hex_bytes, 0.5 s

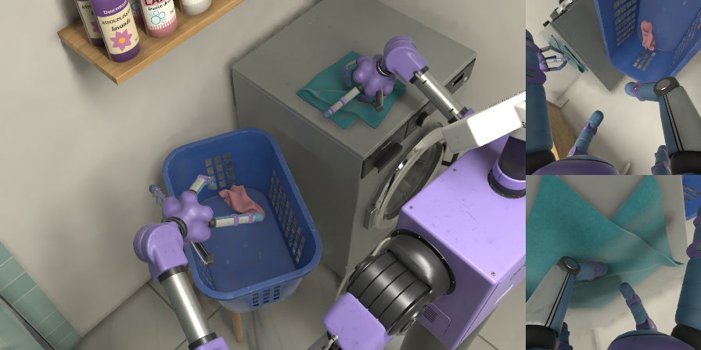R 225 1338 1276, -36 86 36, -62 -51 60, 37, tips 0 -27 178, 146 0 157, 0 29 179, -146 0 157. L -199 1226 804, 27 57 77, -19 82 -54, 59, tips 0 39 179, 144 0 160, 0 -39 179, -144 0 160. Camera 2226, -4 81 58, 100 5 0

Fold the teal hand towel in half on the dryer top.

803551672800800800C1F8007E2806800800800800800800800800800800800800800800800B28800800800800800800800800800800800800
